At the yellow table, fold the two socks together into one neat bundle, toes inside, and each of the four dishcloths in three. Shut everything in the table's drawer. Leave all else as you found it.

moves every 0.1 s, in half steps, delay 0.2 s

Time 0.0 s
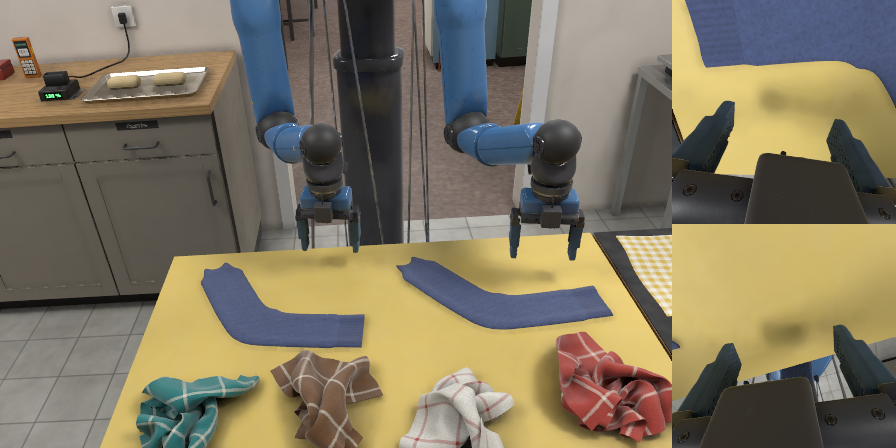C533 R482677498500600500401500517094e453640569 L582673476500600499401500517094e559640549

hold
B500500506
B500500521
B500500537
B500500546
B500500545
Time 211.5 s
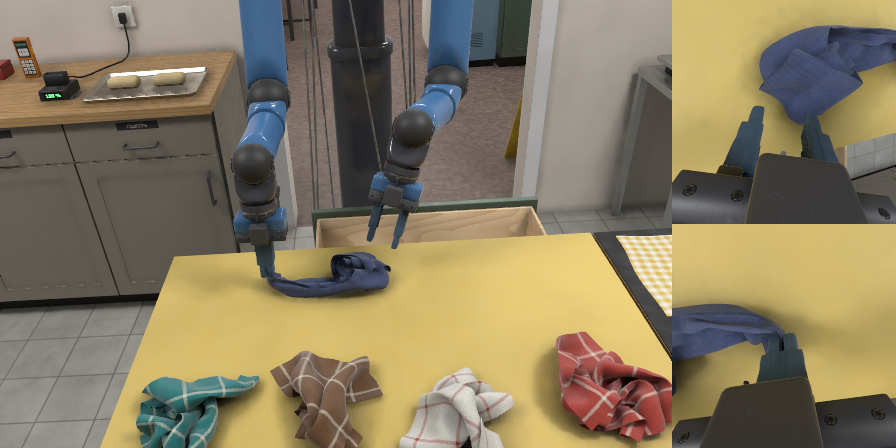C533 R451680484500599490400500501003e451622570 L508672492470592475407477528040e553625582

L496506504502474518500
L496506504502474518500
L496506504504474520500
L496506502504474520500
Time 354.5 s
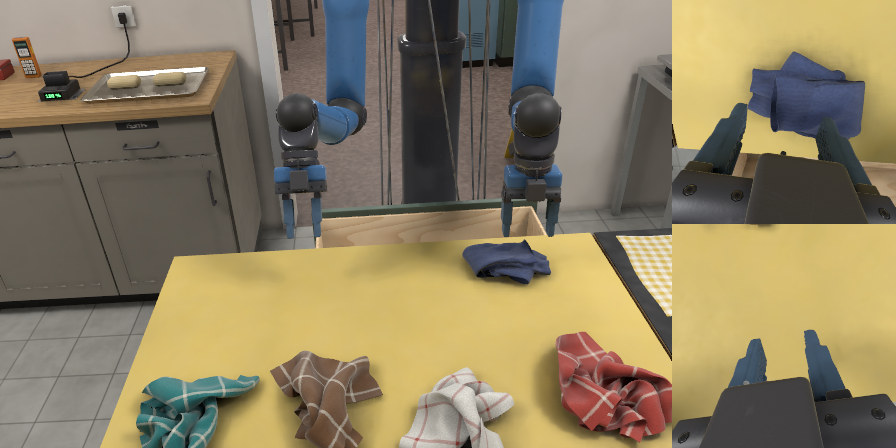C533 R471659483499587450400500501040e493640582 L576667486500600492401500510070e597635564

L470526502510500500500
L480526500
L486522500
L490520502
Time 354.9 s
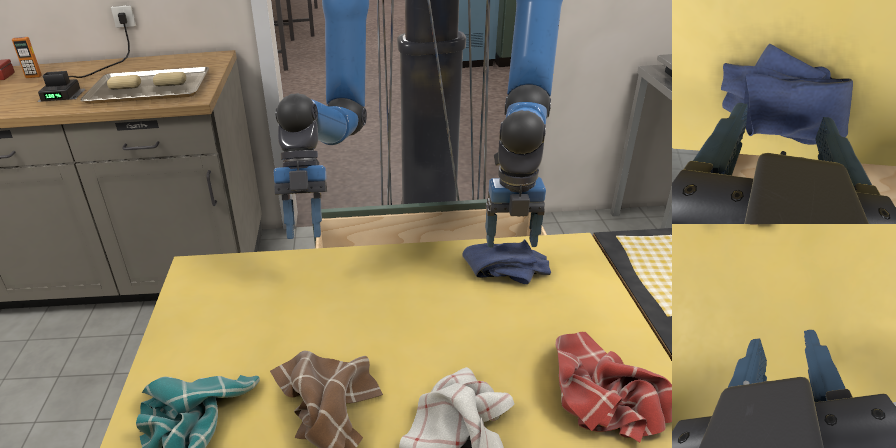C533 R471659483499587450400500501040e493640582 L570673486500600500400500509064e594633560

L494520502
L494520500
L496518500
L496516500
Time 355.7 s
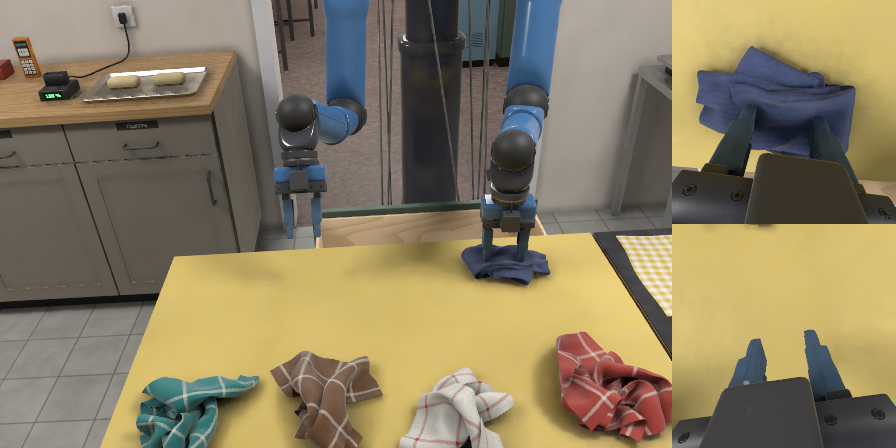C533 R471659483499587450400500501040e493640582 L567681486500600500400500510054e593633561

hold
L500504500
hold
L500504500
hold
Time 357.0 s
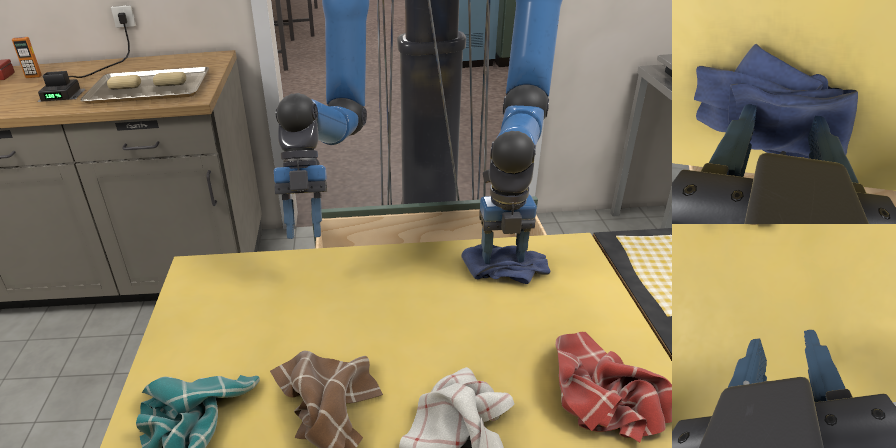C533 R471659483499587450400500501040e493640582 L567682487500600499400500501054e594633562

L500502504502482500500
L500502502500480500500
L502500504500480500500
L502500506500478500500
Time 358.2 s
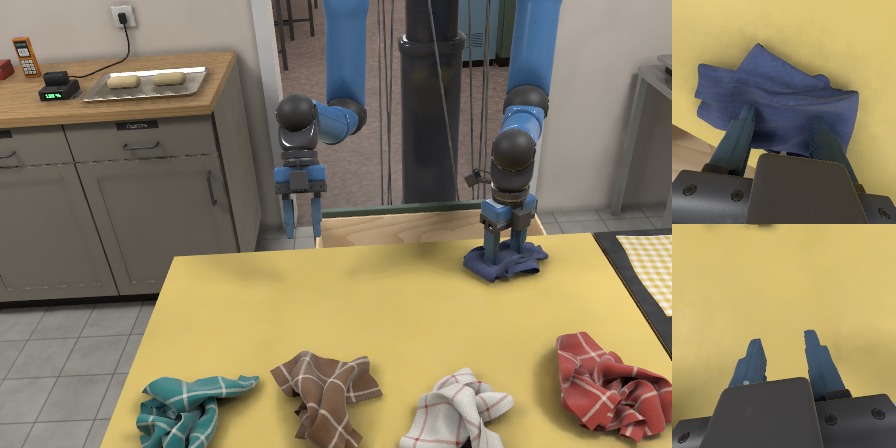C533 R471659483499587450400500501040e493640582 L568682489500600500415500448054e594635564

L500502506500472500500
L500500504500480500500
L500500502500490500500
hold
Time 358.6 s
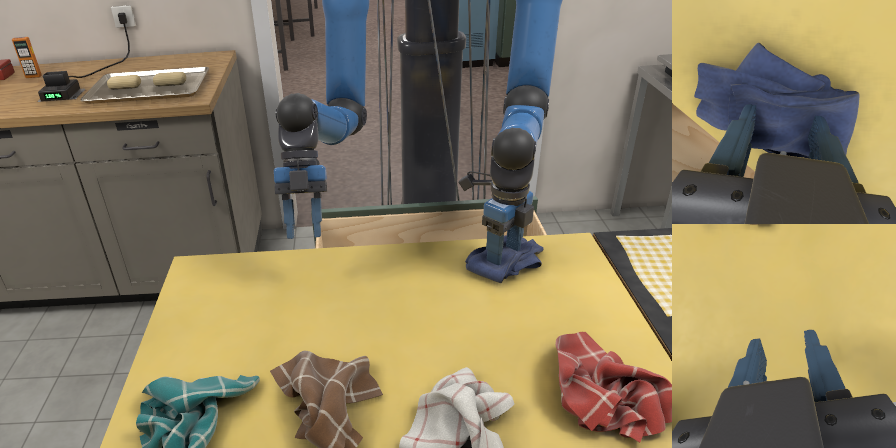C533 R471659483499587450400500501040e493640582 L568682490500600500428500431054e595635565

hold
hold
L502500500500492500500
L502500502500482500500
L502500502500472500500
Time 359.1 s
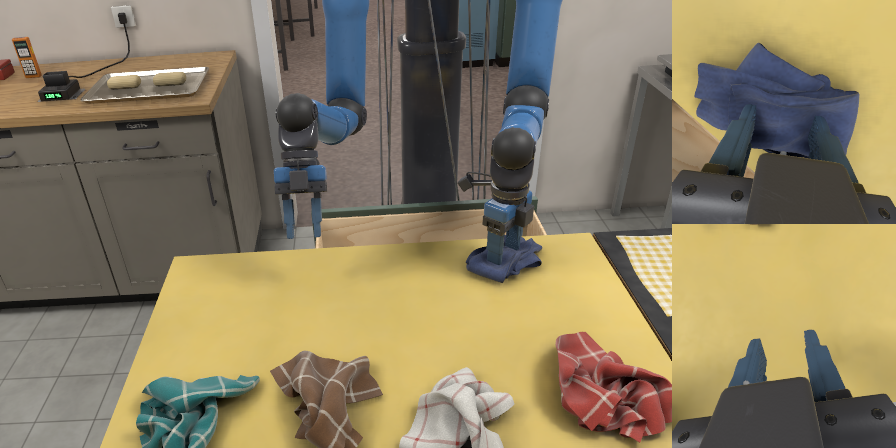C533 R471659483499587450400500501040e493640582 L568682490500600500429500429054e595635565

L502500502500466500500
L502500502500466500500
L502500504500466500500
L502500504500468500500
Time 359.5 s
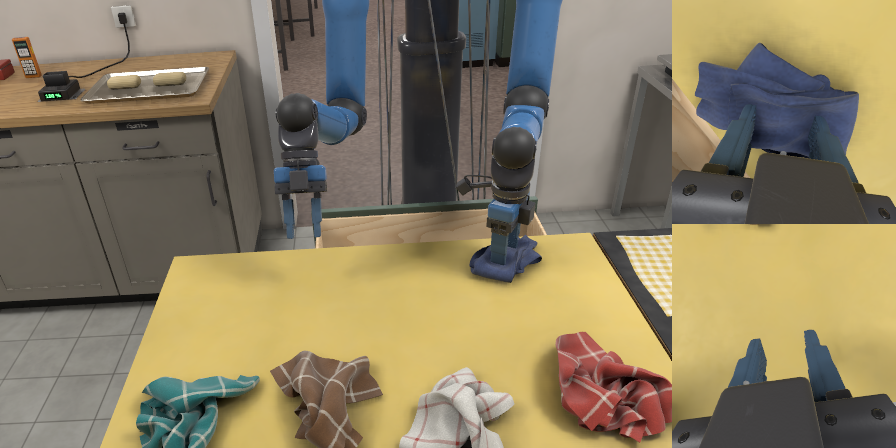C533 R471659483499587450400500501040e493640582 L569682491500600500449500414054e595635565

L502500506500470500500
L500500506500470500500
L500500506500472500500
L502500508500474500500
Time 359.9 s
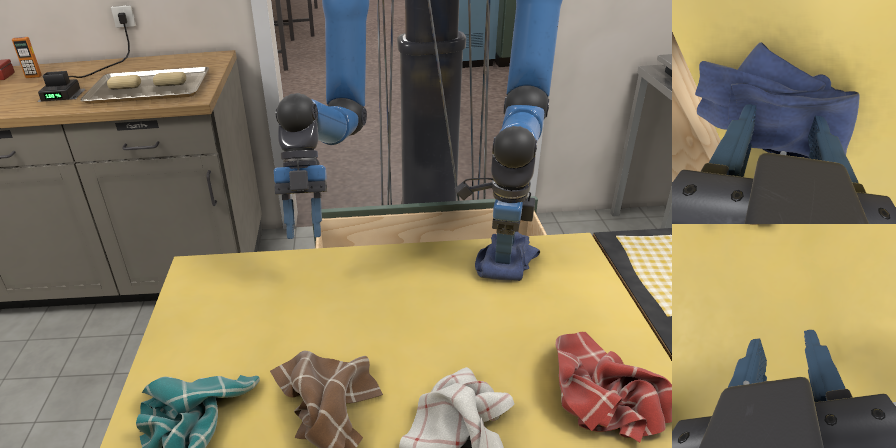C533 R471659483499587450400500501040e493640582 L569682492500600500469500405054e595636566

L502500508500476500500
L502500508500478500500
L502500510500480500500
L500500510500482500500
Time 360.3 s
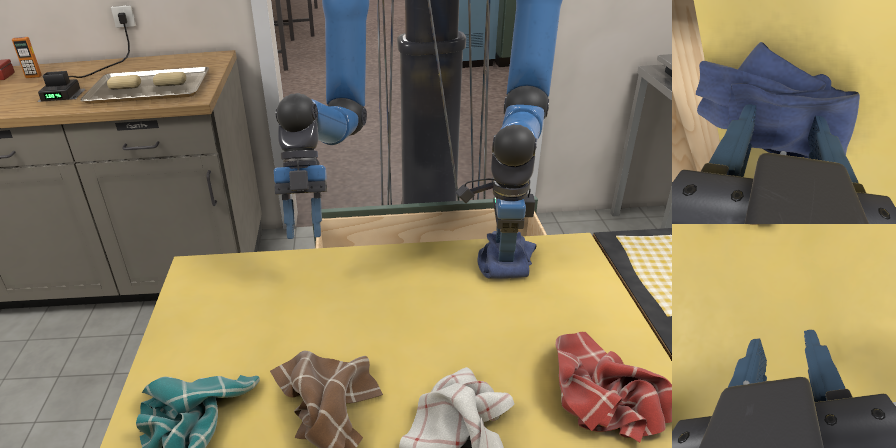C533 R471659483499587450400500501040e493640582 L569682494500600500490500400054e596636568

L500500510500484500500
L502500510500486500500
L502500510500488500500
L502500512500490500500
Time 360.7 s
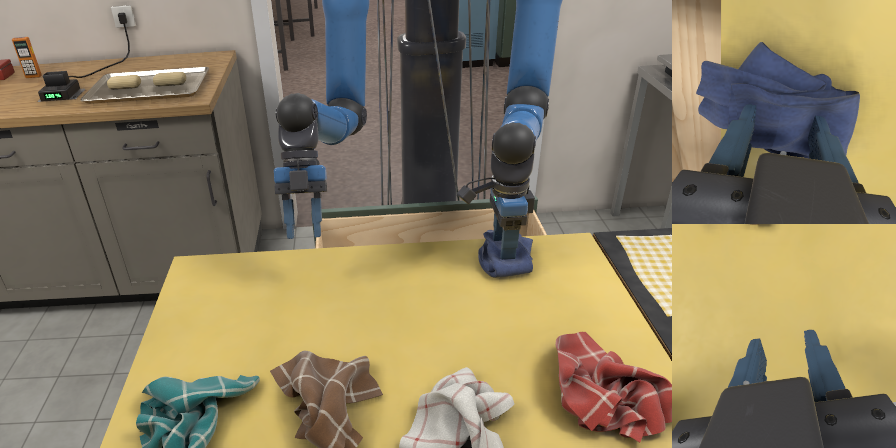C533 R471659483499587450400500501040e493640582 L570682496500600500503500400054e596637570

L502500512500492500500
L500500514500492500500
L500500518500492500500
L502500520500494500500
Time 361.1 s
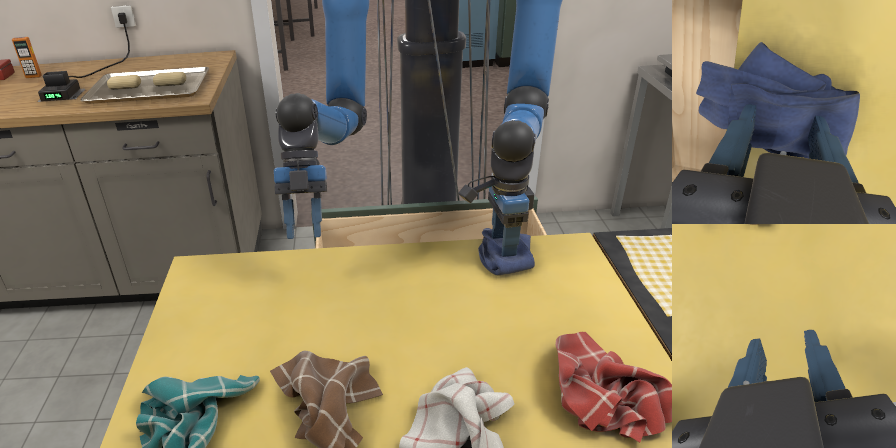C533 R471659483499587450400500501040e493640582 L570682498500600500509500400054e597637572

L502498522500496500500
L502498524500496500500
L502500524
L500498518500498500500
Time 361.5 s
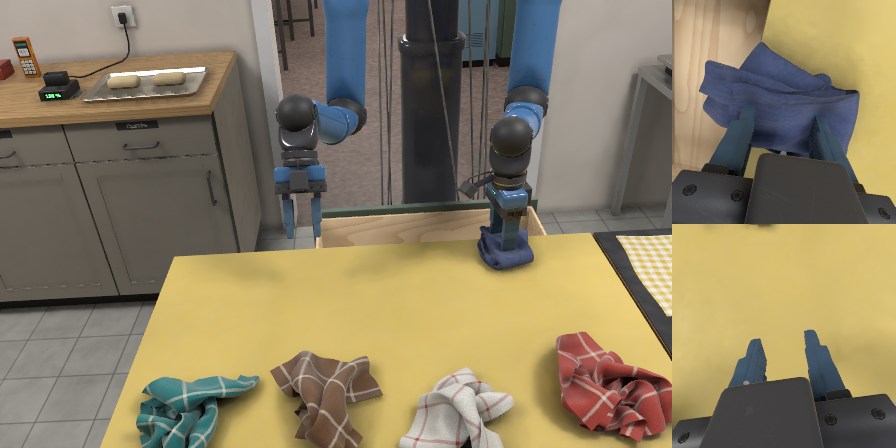C533 R471659483499587450400500501040e493640582 L570681503500600500513500401054e598639575

L500500514
hold
hold
hold
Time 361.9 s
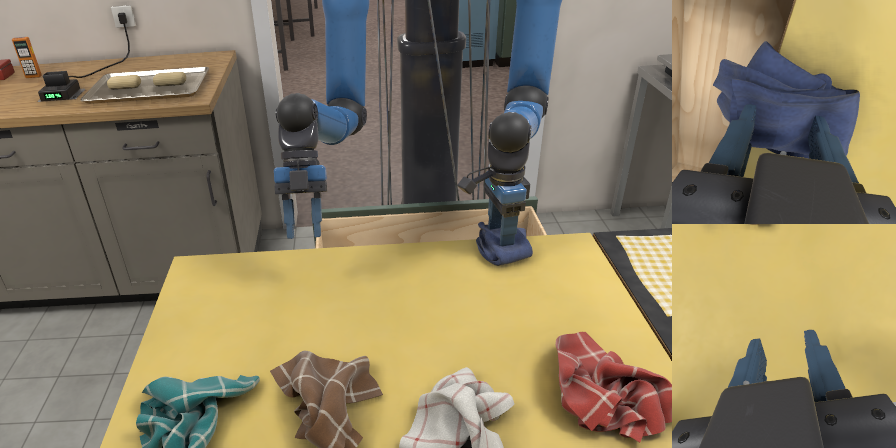C533 R471659483499587450400500501040e493640582 L571681506500600500515500401054e599640579

hold
L500486500496502502500
L500472502490506502500
L500464506484508502500
L500460510480510502503
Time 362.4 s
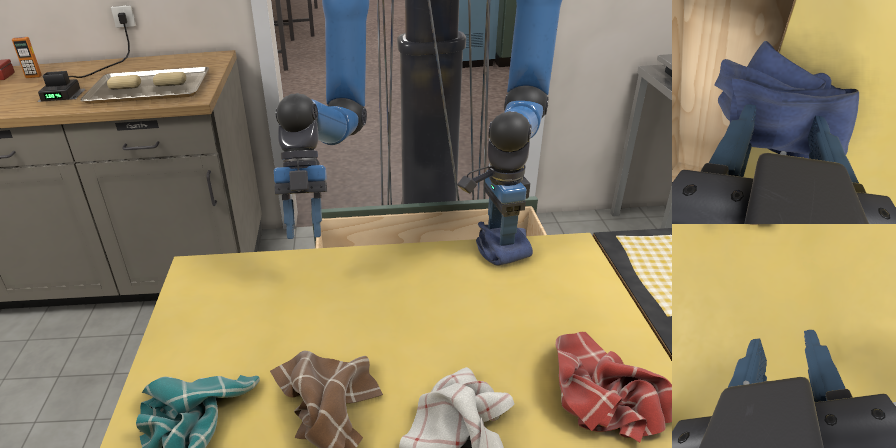C533 R471659483499587450400500501040e493640582 L570680506500600498514498401054e599640580

L502464516476512502500
L504472520474512502505
L504484526472510502500
L504494530472510502500
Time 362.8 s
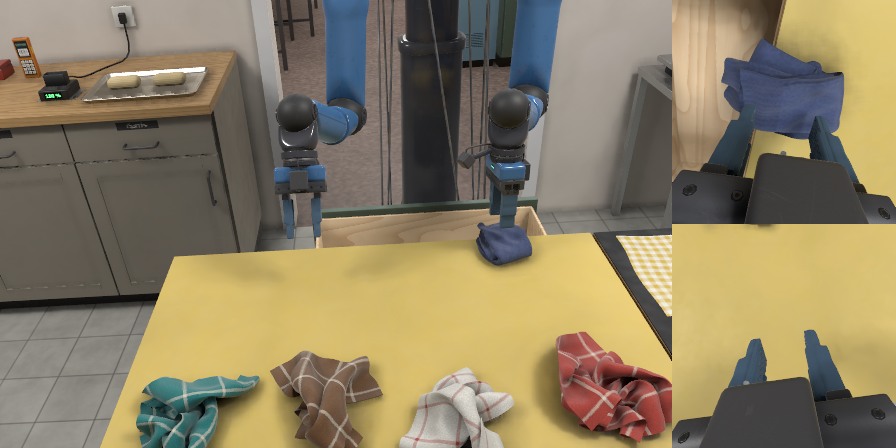C533 R471659483499587450400500501040e493640582 L571672508497599483507484402057e602641587

L504500536472508502500
L504502542472508502503
L506502542472508502500
L506502540472508502500
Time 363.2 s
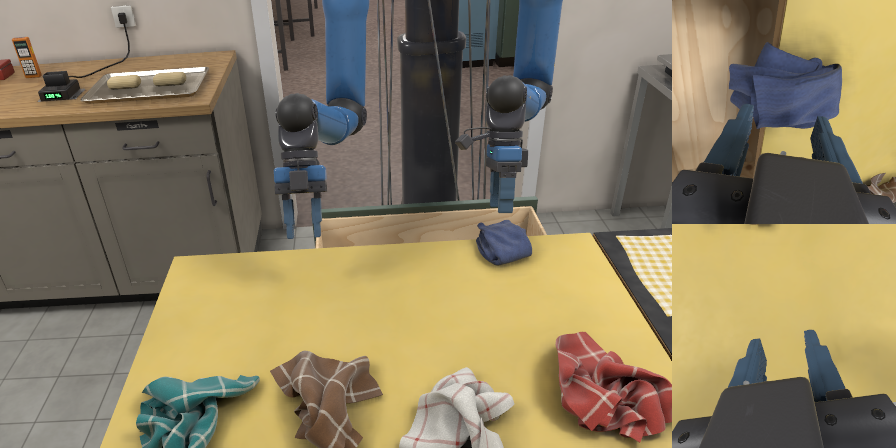C533 R471659483499587450400500501040e493640582 L571670515494593463500463407059e610641604

L504502534472506500500
L502504526472506500500
L502510518470506500500
L502520512468506500503
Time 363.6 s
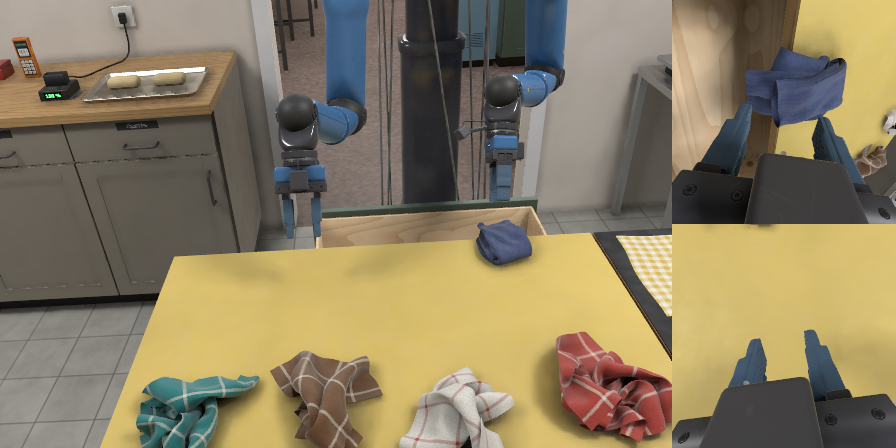C533 R471659483499587450400500501040e493640582 L573670524490583445495444417062e623637621

L500528510466506500500
L500536508464506500500
L498538506470506500500
L498538504478504500500
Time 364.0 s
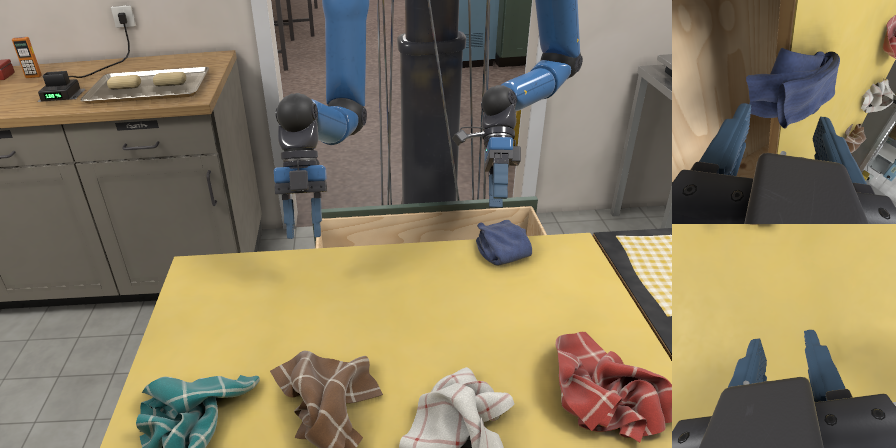C533 R471659483499587450400500501040e493640582 L573675527487564425492424436065e638630628

L496532492488502500500
L496526480
L496518472498500500500
L496512474
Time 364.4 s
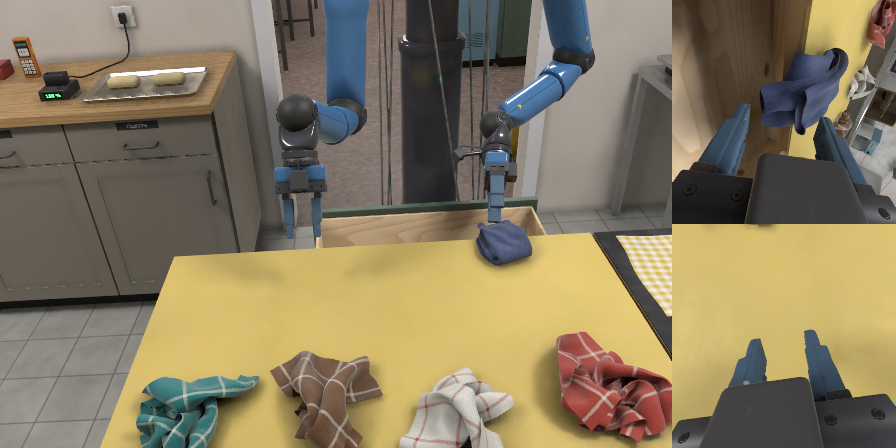C533 R471659483499587450400500501040e493640582 L572683526485553417490415448065e638631626

L498506486
L500502496
hold
hold
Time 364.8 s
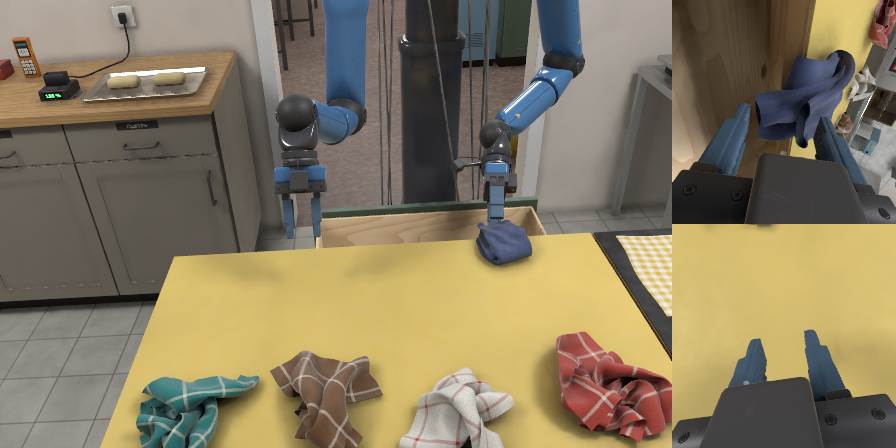C533 R471659483499587450400500501040e493640582 L571685522485553416490415448065e635632626

L498502494
L498504488
L496506482
L494506478
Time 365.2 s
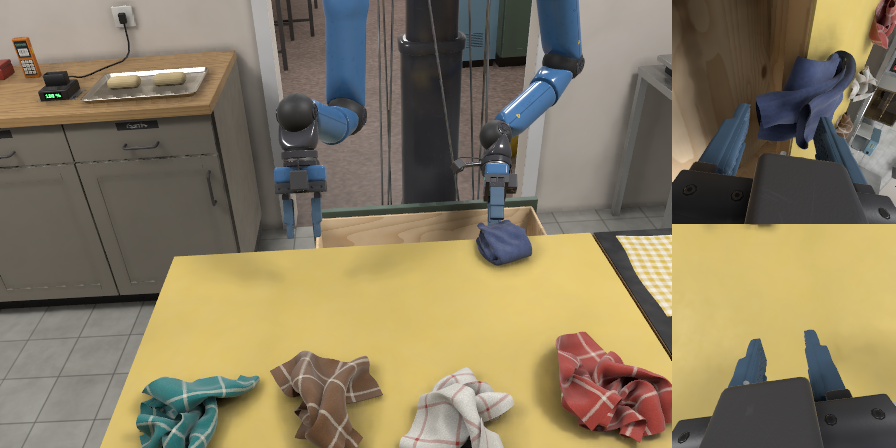C533 R471659483499587450400500501040e493640582 L571686521485553416490415448065e634632626

L496504478
L498498478
L496494478
L496492478
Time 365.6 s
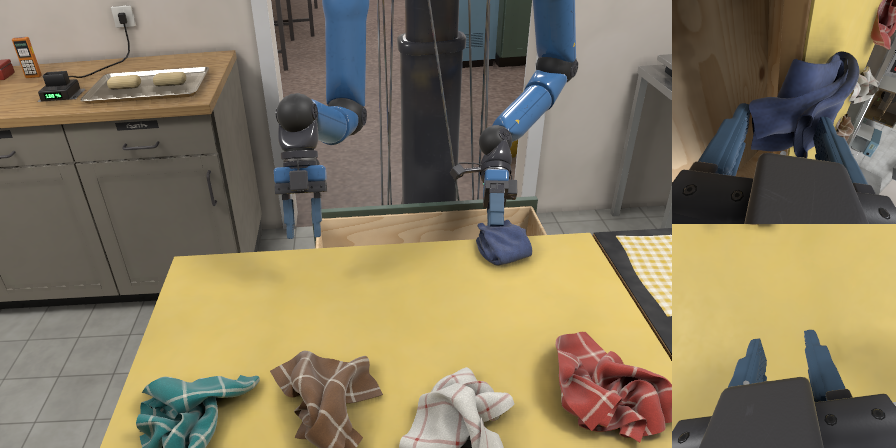C533 R471659483499587450400500501040e493640582 L570687516485553416490415448065e629635624

L496488480
L496482484500500500497
L498476492
L500472496500500500495
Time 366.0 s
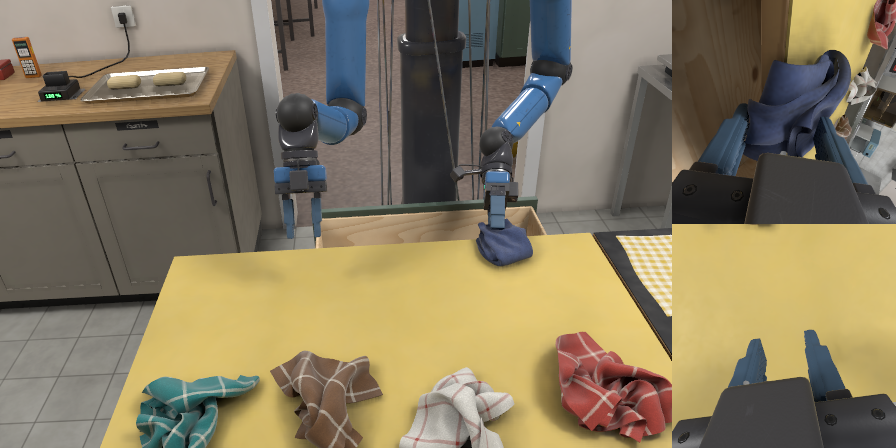C533 R471659483499587450400500501040e493640582 L570685512485553416490415448065e626636623

L502474498
L500476498500500500496
L498484492
L498492488
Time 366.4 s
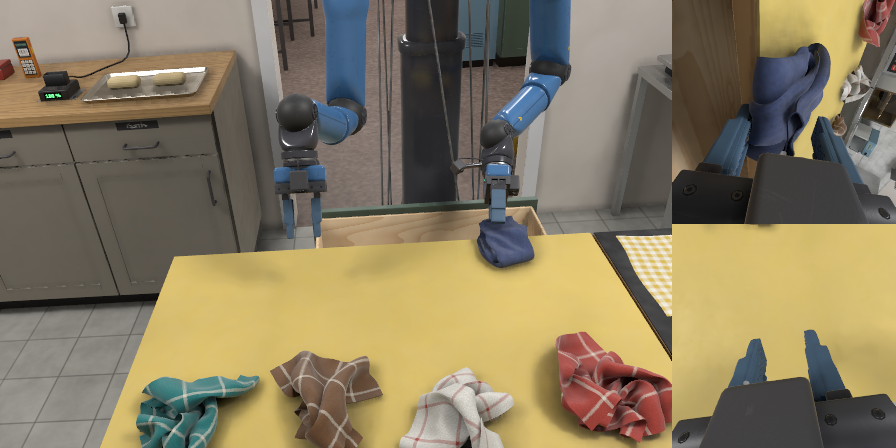C533 R471659483499587450400500501040e493640582 L569680511485553416490415448060e626636623

L498496486
L498498486
L498500492
hold
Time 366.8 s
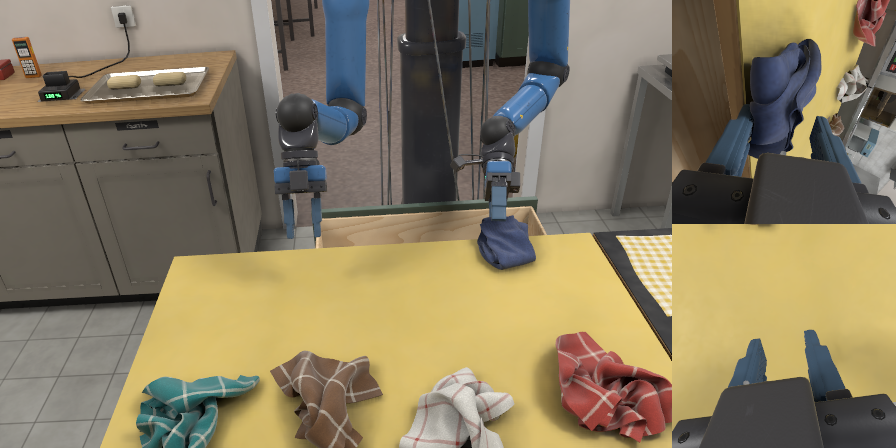C533 R471659483499587450400500501040e493640582 L569677508485553417490415448058e623636622

L500500500
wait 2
L500502502500500500497
L500504504
L500506504
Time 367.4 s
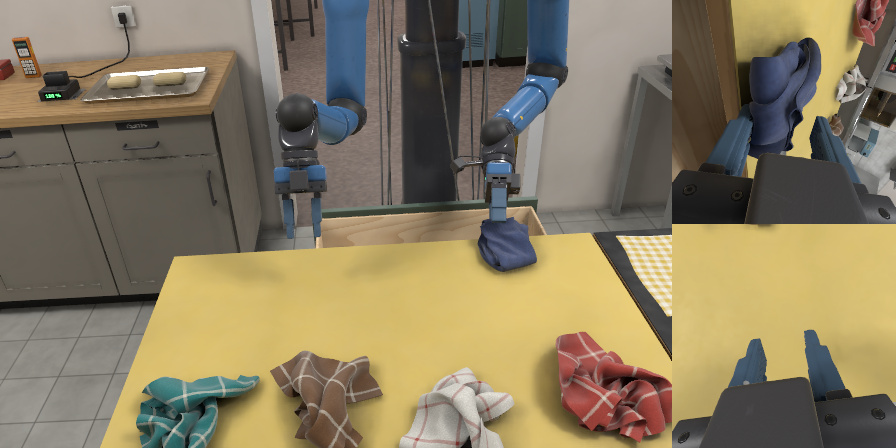C533 R471659483499587450400500501040e493640582 L569678507485553416490415448058e623637621

L502508504
L502508504
L502508504500500500497
L500508504
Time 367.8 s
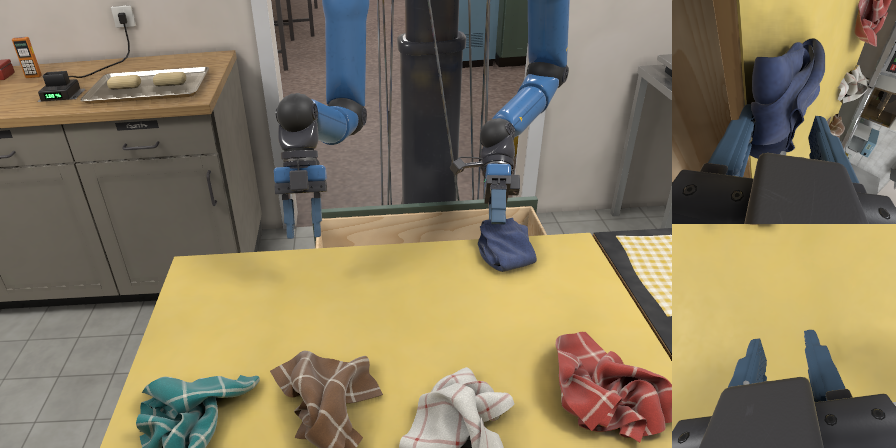C533 R471659483499587450400500501040e493640582 L569679508485553416490415448054e624636622

L500508504500500500497
L500506502
L500506502500500500497
L500506502
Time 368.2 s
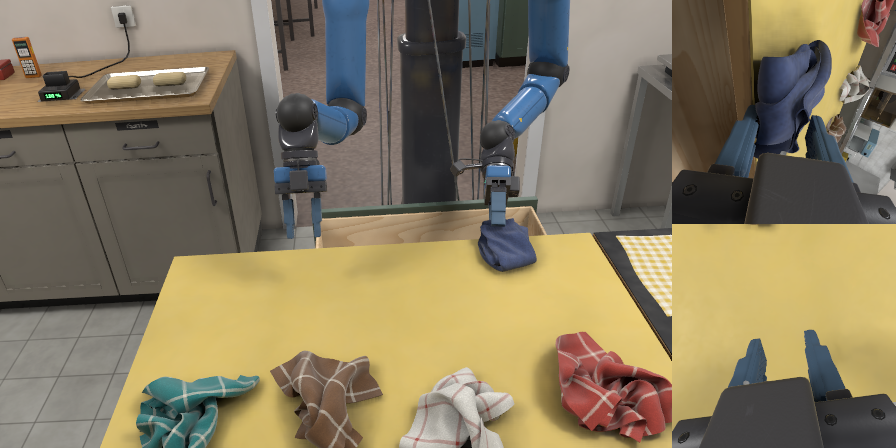C533 R471659483499587450400500501040e493640582 L569680509485553416490415448048e624636622

R500500500 L500504500502500500497
L500504500
L500502500500500502497
hold
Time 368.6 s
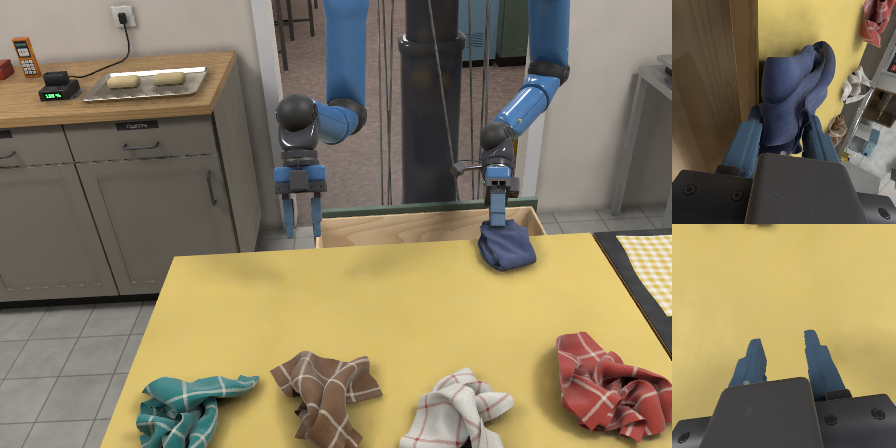C533 R471659483499587450400500501040e493640582 L569681510485553417490415448041e625636622

L500500498500500500497
hold
L500500498500500500497
hold
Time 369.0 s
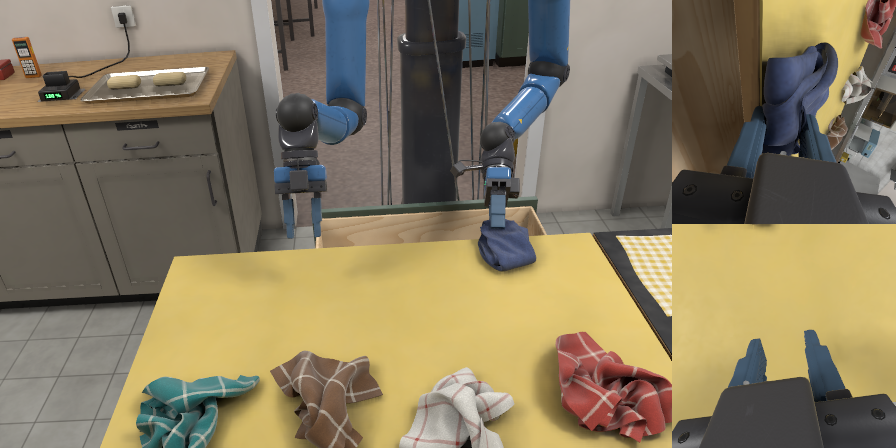C533 R471659483499587450400500501040e493640582 L569682510485553417490415448035e625636622

L498498498498500500497
hold
L498500498500500500497
L500500498
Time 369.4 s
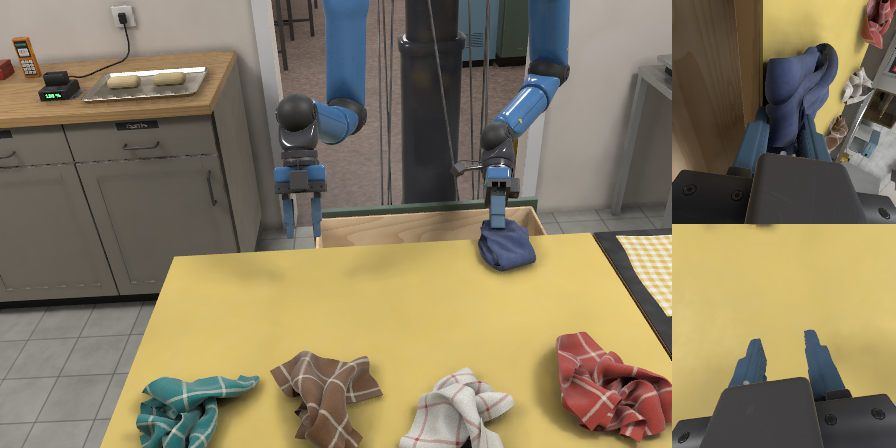C533 R471659483499587450400500501040e493640582 L569682510485553417490415448030e625636622

L500500498500500500497
hold
L500500500500500500497
hold
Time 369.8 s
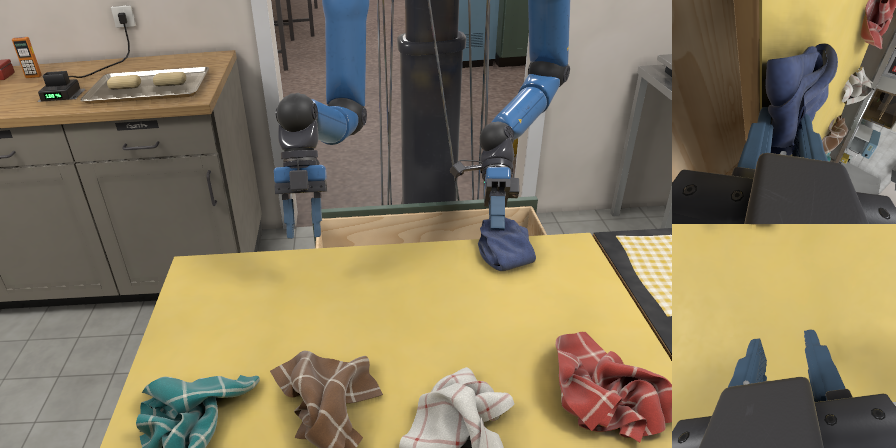C533 R471659483499587450400500501040e493640582 L569682510485553417490415448024e625636622

L500498500500500500497
hold
L500500500500500500497
hold
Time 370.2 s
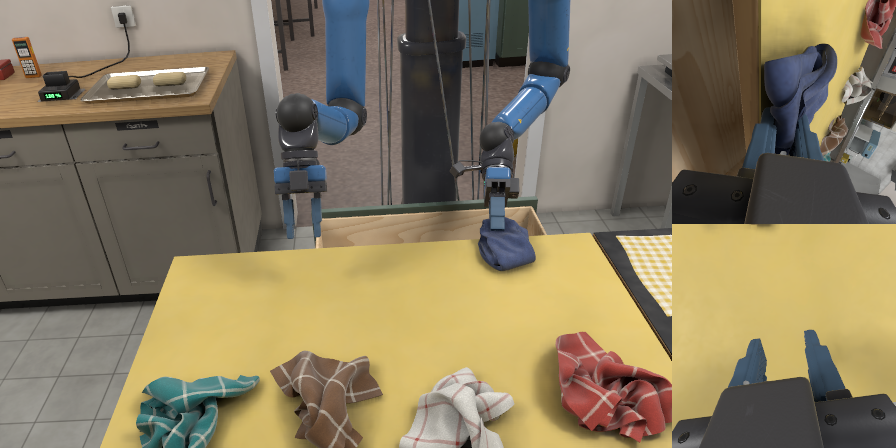C533 R471659483499587450400500501040e493640582 L569681510485553417490415448019e625636622

L500500500500500500497
hold
hold
L500500502500500500497
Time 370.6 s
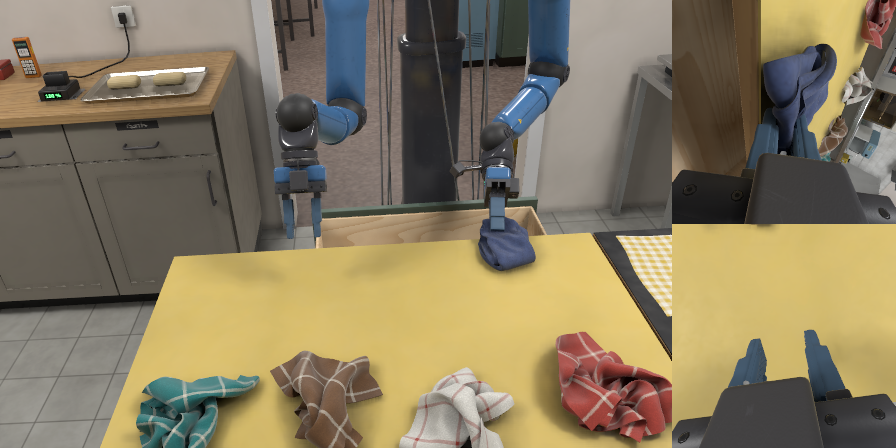C533 R471659483499587450400500501040e493640582 L569682510485553417490415448016e624636622

hold
L500500502500500500497
hold
L500500500500500500497
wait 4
L500490500
L500480498
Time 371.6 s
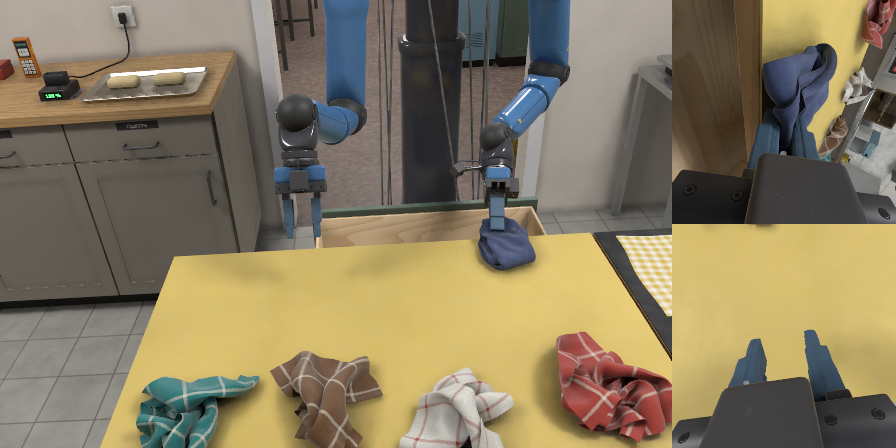C533 R471659483499587450400500501040e493640582 L569682510485553417490415448014e625636622

L500472498
L500464496
L500462496
L500462496
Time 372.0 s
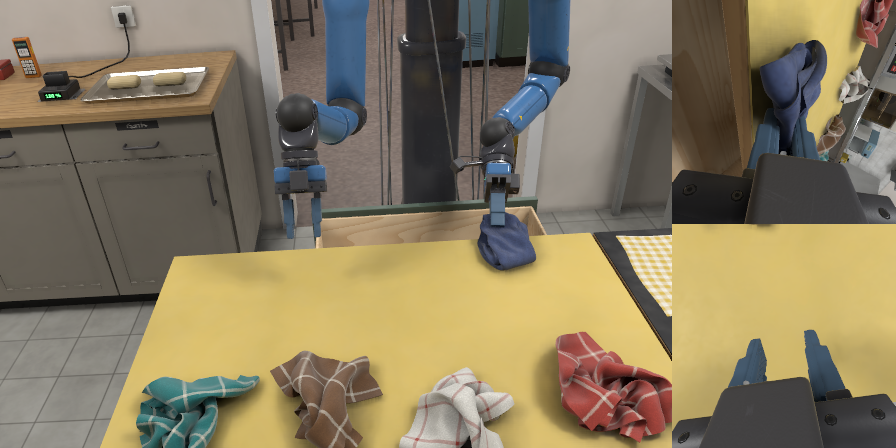C533 R471659483499587450400500501040e493640582 L569677509485553417490415448014e625636623

L500462498502500500500
L500460498504500500500
L500460498508500498500
L500462498512500498500
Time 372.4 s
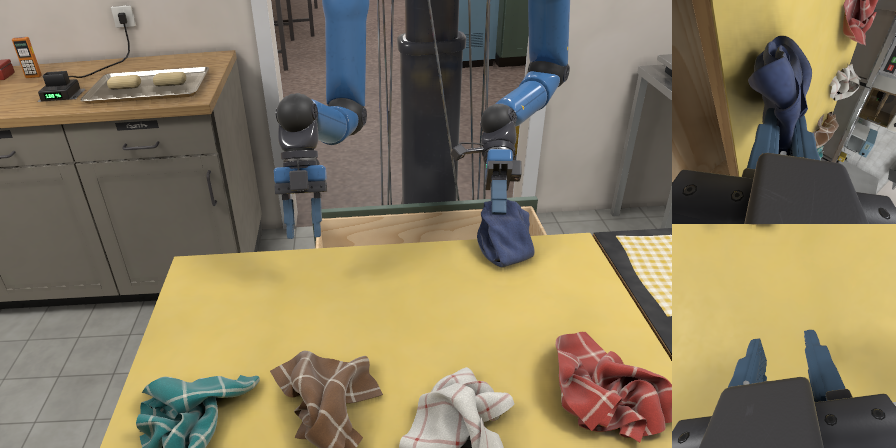C533 R471659483499587450400500501040e493640582 L569668509485554417490416446014e624636622

L500470498510500498500
L500480498508500498500
L500490500
hold
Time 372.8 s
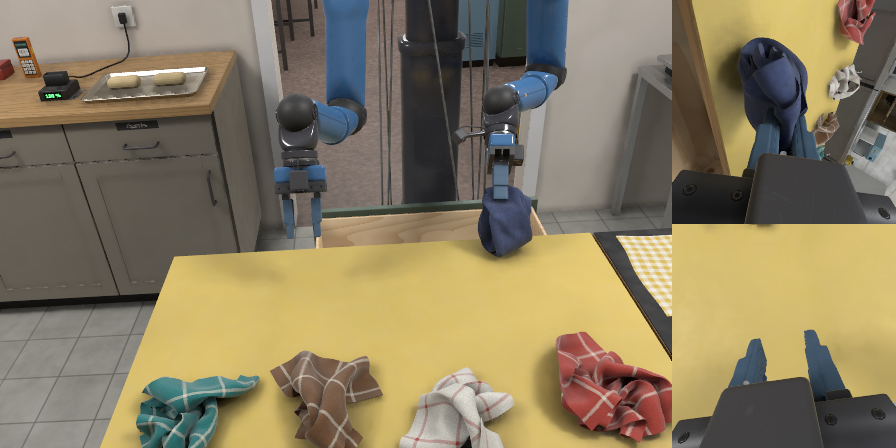C533 R471659483499587450400500501040e493640582 L569662508486560421489420441014e622637620

hold
hold
hold
hold
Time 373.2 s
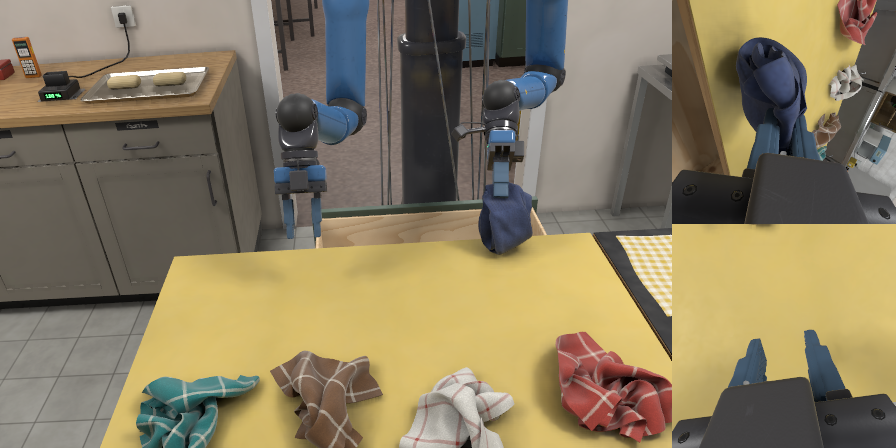C533 R471659483499587450400500501040e493640582 L569660508486561422489421440014e621637620

hold
L504490512508498500500
L506480526516496498500
L510476538520494496500
L512480548524490496500
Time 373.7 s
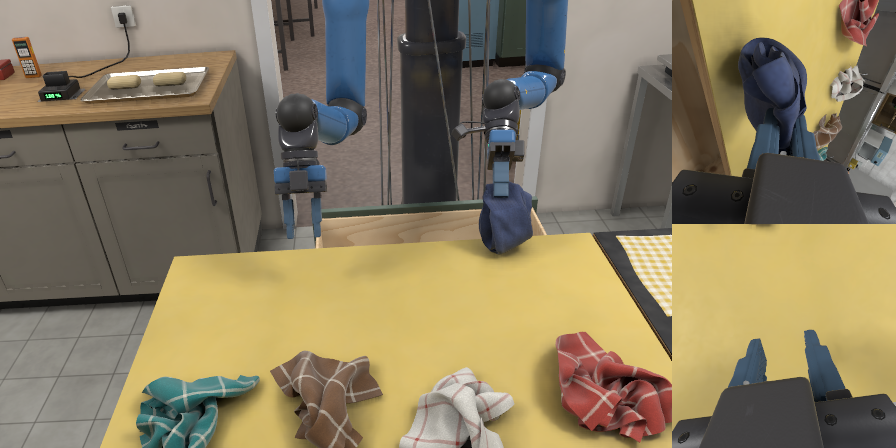C533 R471659483499587450400500501040e493640582 L570660509486563424489423438014e621638619

L514490554528490496500
L518502554528490496500
L520518556526490496497
L520530558524492496500
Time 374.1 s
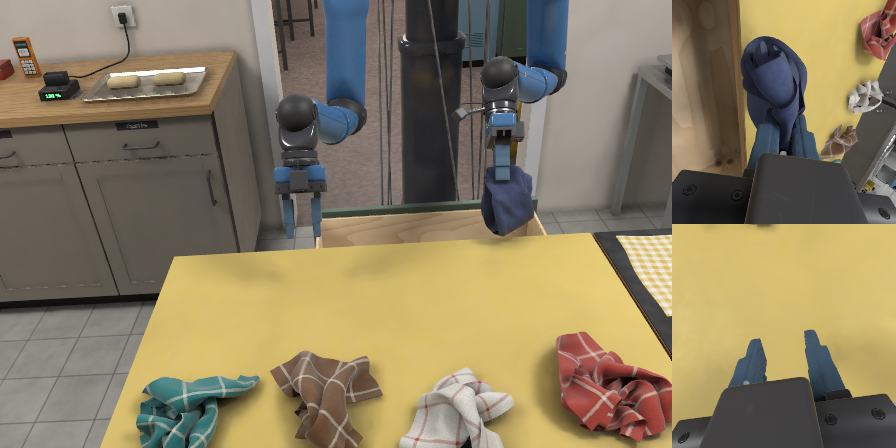C533 R471659483499587450400500501040e493640582 L573656521494578438492437423014e622638618

L518538548520492498500
L514542532516494498500
L508548516514496500500
L506554506510496502500
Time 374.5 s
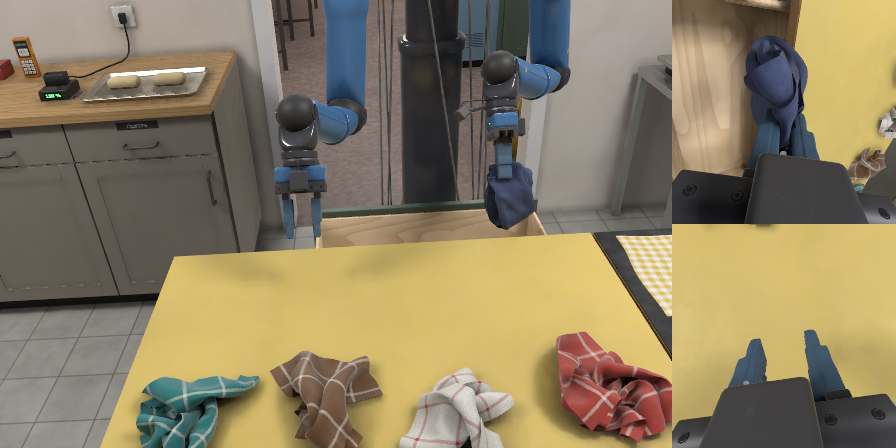C533 R471659483499587450400500501040e493640582 L577662531499586449495449414014e625637620

L504560504508496502500
L504564504506496500500
L504564502504498500500
L502562500
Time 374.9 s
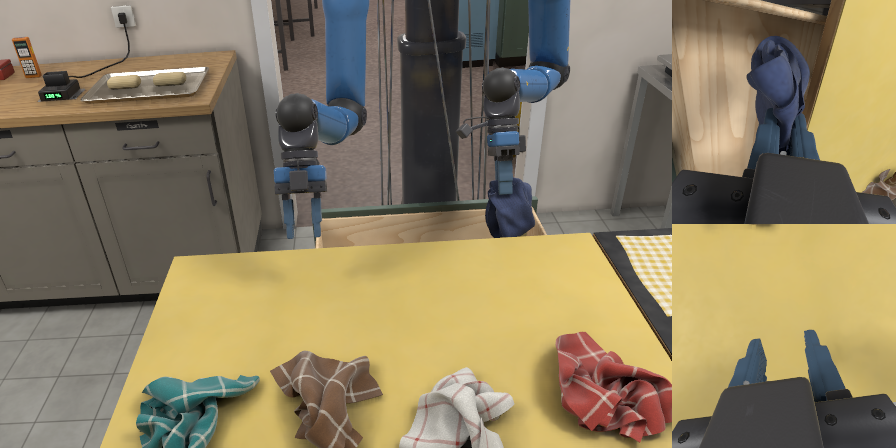C533 R471659483499587450400500501040e493640582 L578674533500590457498457410014e625636622

L500560494498500502500
L500556488494500502500
L500552476488500500500
L500548468482500500500
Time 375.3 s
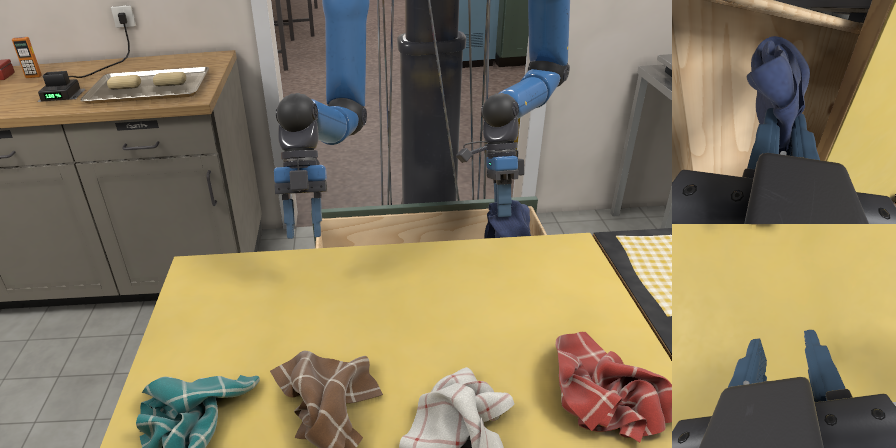C533 R471659483499587450400500501040e493640582 L579690533500590457499457410014e624636623

L500538470482500500500
L500524478486500500500
L500510488
L500502496
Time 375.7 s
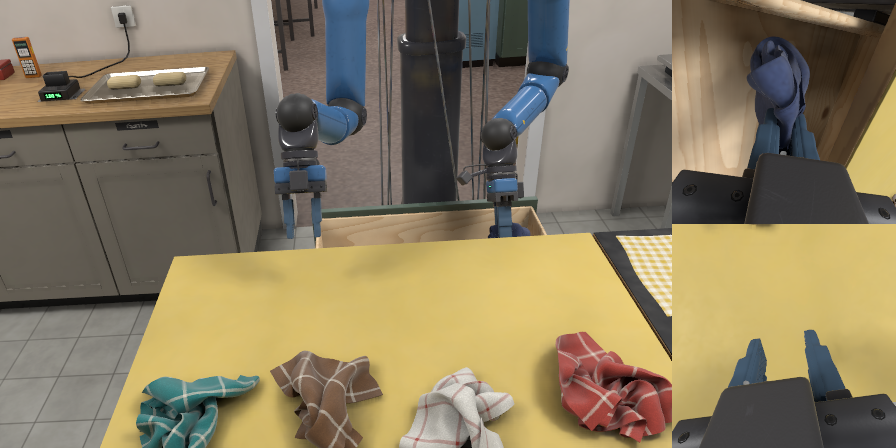C533 R471659483499587450400500501040e493640582 L579700526500585447499447415014e624636622

hold
hold
hold
hold
